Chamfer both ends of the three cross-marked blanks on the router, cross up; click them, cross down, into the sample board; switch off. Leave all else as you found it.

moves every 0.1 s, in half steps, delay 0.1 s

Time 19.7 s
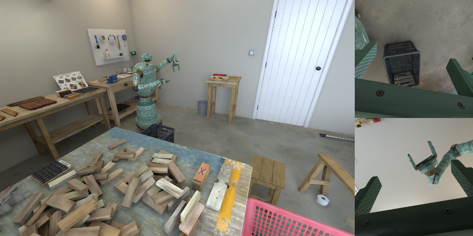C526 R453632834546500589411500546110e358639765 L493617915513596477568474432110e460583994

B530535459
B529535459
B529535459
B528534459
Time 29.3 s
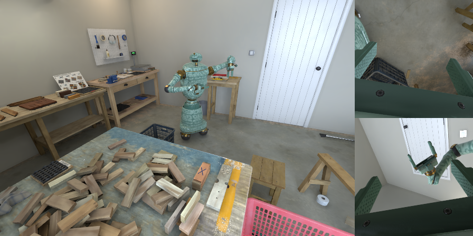C526 R581632733591500540460500591110e464639738 L663617771496596473510474404110e687583852

B520506481
B521506480
B522507480
B522507479
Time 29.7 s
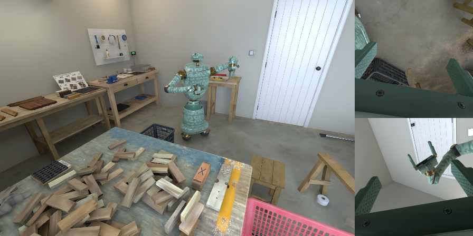C526 R580632724594500535465500594110e464639736 L664617757494596474505474404110e693583837

B523507478
B523507478
B524507477
B525507477
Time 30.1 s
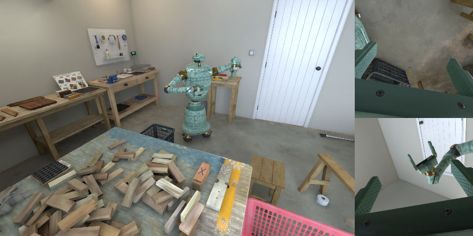C526 R578632714596500529471500596110e463639734 L664617742493596474498474403110e698583820

B526508476
B526508476
B526508475
B526508475
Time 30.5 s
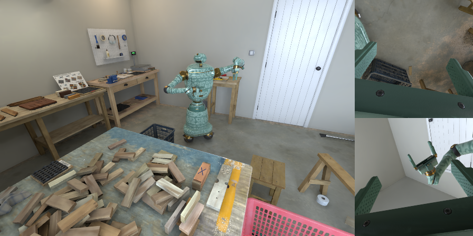C526 R576632704597500522478500597110e462639731 L664617725491596475492474404110e703583801

B527508474
B528508474
B528508474
B528508474
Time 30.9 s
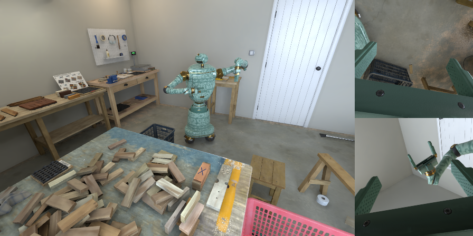C526 R573632693599500515485500599110e461639729 L662617708489596475484474405110e707583780

B528508474
B528509473
B528509473
B529508473
